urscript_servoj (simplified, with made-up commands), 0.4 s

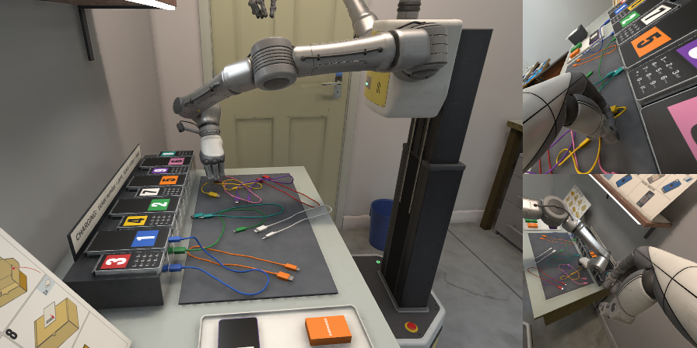R joints -25 136 63 114 142 -55 12, 478 -169 518, -12 12 -99, 72 69 0, 23, tips 15 31 134, 25 70 135, 6 71 135, -11 71 131. L joints 85 28 -104 56 -93 97 -30, 659 195 35, -2 5 -100, 28 -96 -5, 0, tips 19 -45 122, 20 -55 124, 7 -47 75, -11 -44 66. Torso joints 770. Base. Camera 516 1117 487, -1 -91 -41, -100 1 0
right: servoj([-0.4430, 2.3752, 1.0983, 1.9904, 2.4795, -0.9574, 0.2142])
right: rq_move(198)
right: set_thumb([0.015, 0.031, 0.134])
right: set_index([0.025, 0.070, 0.135])
right: set_middle([0.006, 0.071, 0.135])
right: set_ring([-0.011, 0.071, 0.131])
left: servoj([1.4786, 0.4904, -1.8160, 0.9715, -1.6283, 1.6935, -0.5232])
left: rq_move(255)
left: set_thumb([0.019, -0.045, 0.122])
left: set_index([0.020, -0.055, 0.124])
left: set_middle([0.007, -0.047, 0.075])
left: set_ring([-0.011, -0.044, 0.066])
set_torso([0.770])
set_base([0.000, 0.000, 0.0000])

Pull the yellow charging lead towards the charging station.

right: set_middle([0.006, 0.070, 0.135])
left: servoj([1.5447, 0.5446, -1.7995, 1.0446, -1.6053, 1.7438, -0.5189])
left: set_thumb([0.022, -0.070, 0.109])
left: set_index([0.025, -0.032, 0.106])
left: set_middle([0.007, -0.047, 0.071])
left: set_ring([-0.011, -0.045, 0.061])
set_base([0.000, 0.000, -0.0003])
